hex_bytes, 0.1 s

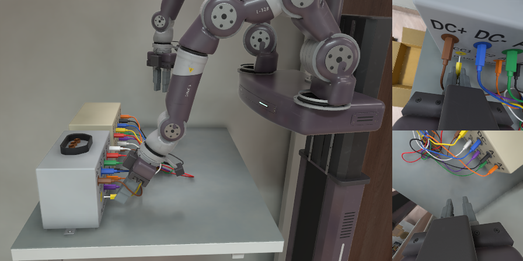R -111 289 1213, -2 100 -4, -87 0 49, 25. L -169 466 778, -54 84 -6, -10 0 99, 11. Base. Camera 524, 1 34 94, 100 -4 0

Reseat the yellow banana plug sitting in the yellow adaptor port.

800800800800800800BC680C805809800800800FFF800800800
